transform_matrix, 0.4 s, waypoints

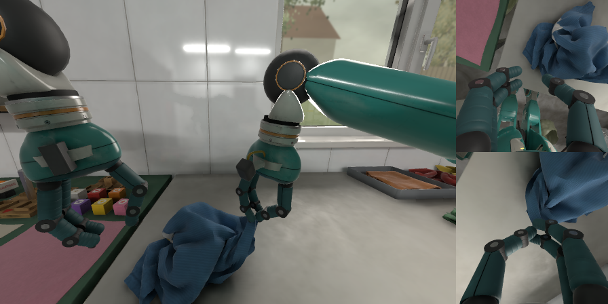R 450 -60 893, 9 11 -99, 65 74 14, 0, tips 0 -1 142, 12 9 146, -12 1 143. L 392 172 922, 9 -14 -99, 41 -90 16, 30, tips 0 24 145, 12 -23 146, -12 -23 147. Base. Head 0 15. Camera 202 0 1083, 97 0 -26, 0 -100 0
right matrix: -0.751 0.654 0.088 0.450 0.660 0.743 0.112 -0.060 0.008 0.142 -0.990 0.893; gripper: 0.000; thumb: 0.000 -0.001 0.142; index: 0.012 0.009 0.146; middle: -0.012 0.001 0.143
left matrix: 0.908 0.411 0.086 0.392 0.419 -0.897 -0.138 0.172 0.020 0.161 -0.987 0.922; gripper: 0.030; thumb: 0.000 0.024 0.145; index: 0.012 -0.023 0.146; middle: -0.012 -0.023 0.147
base: 0.000 0.000 0.000
head: 0.000 0.262

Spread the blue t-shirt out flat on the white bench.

right matrix: -0.752 0.654 0.085 0.450 0.659 0.744 0.112 -0.061 0.010 0.140 -0.990 0.896; thumb: 0.000 0.016 0.131; index: 0.012 -0.009 0.137; middle: -0.012 -0.009 0.138
left matrix: 0.908 0.411 0.085 0.392 0.419 -0.897 -0.138 0.172 0.020 0.161 -0.987 0.921; thumb: 0.000 0.025 0.145; index: 0.012 -0.025 0.147
head: 0.002 0.262
